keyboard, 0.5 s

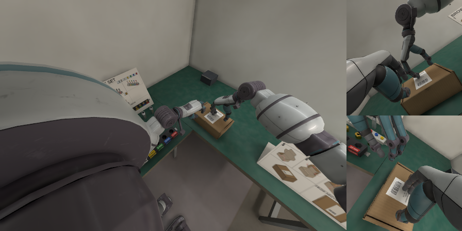R 298 591 450, 13 98 -16, -60 21 77, 63, tips 21 16 153, 30 100 155, 6 99 154. L 155 550 435, 45 82 34, -67 57 -48, 22, tips 22 -37 153, 30 -79 154, 6 -79 154. Base. Camera 1513, 0 80 61, 100 0 0

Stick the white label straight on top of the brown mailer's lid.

R> a5 f8 s5 x1 L> a75 r35 w84 k6 e12 j10 x1
